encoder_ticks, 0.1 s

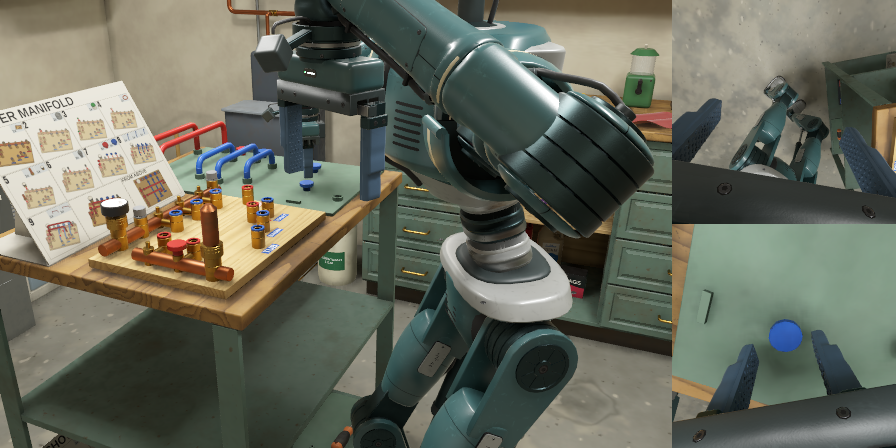R joints 67 113 -89 116 90 -68 -3, 235 -526 923, 0 1 -100, 10 -99 -1, 50. L joints 128 78 -87 128 -57 115 -86, 270 309 1186, 0 1 -100, 58 -82 0, 110. Torso joints 429. Base. Camera 340 953 1399, -11 -92 -39, -99 12 0
2806,3332,1038,3365,3069,1278,2013,50,3502,2932,1063,3510,1405,3360,1067,110,429,0,0,2048

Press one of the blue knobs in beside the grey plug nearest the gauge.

2802,3326,1029,3360,3065,1291,2015,50,3502,2932,1063,3510,1405,3360,1067,110,429,0,0,2048
